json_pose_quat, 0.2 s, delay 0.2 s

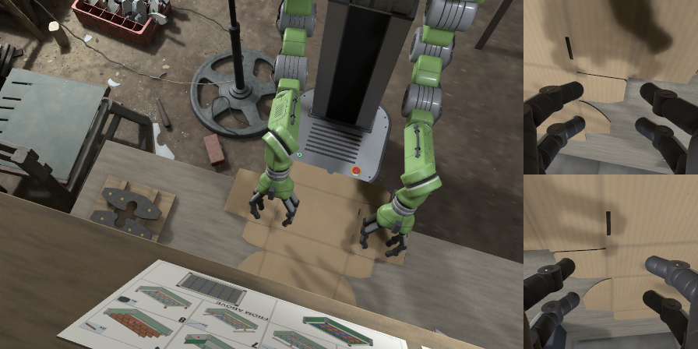R 648 -94 74, 44 7 -89, -1 100 7, 63, tips 18 -40 146, 18 39 147, -18 39 147, -18 -39 147. L 642 201 74, 45 -14 -88, -1 99 -15, 51, tips 19 34 147, 18 -33 147, -18 -33 147, -18 33 147. Base. Camera 1057 27 1400, -36 -13 -92, -31 95 -2
{"right": {"position": [0.648, -0.094, 0.074], "rotation": [0.228, 0.001, 0.973, 0.035], "gripper": 0.063, "thumb": [0.018, -0.040, 0.146], "index": [0.018, 0.039, 0.147], "middle": [-0.018, 0.039, 0.147], "ring": [-0.018, -0.039, 0.147]}, "left": {"position": [0.642, 0.201, 0.074], "rotation": [0.229, -0.021, 0.970, -0.075], "gripper": 0.051, "thumb": [0.019, 0.034, 0.147], "index": [0.018, -0.033, 0.147], "middle": [-0.018, -0.033, 0.147], "ring": [-0.018, 0.033, 0.147]}, "base": [0.000, 0.000, 0.000]}

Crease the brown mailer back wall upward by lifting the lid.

{"right": {"position": [0.653, -0.094, 0.069], "rotation": [0.226, 0.005, 0.974, 0.033], "gripper": 0.064, "index": [0.018, 0.040, 0.146], "middle": [-0.018, 0.040, 0.146], "ring": [-0.018, -0.040, 0.146]}, "left": {"position": [0.647, 0.201, 0.070], "rotation": [0.226, -0.021, 0.971, -0.074], "ring": [-0.018, 0.033, 0.146]}, "base": [0.002, 0.000, 0.000]}
